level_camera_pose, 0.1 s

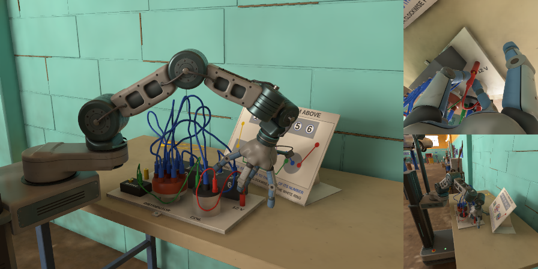R 114 463 1088, -37 91 20, -48 0 -88, 7, tips 0 -13 157, 97 0 156, 0 12 157, -97 0 156. Base. Camera 529, -1 27 96, 100 2 0
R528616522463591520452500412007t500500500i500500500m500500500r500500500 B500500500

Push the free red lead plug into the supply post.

R529619522463591520452500412000t500521487i502500499m500468477r498500499
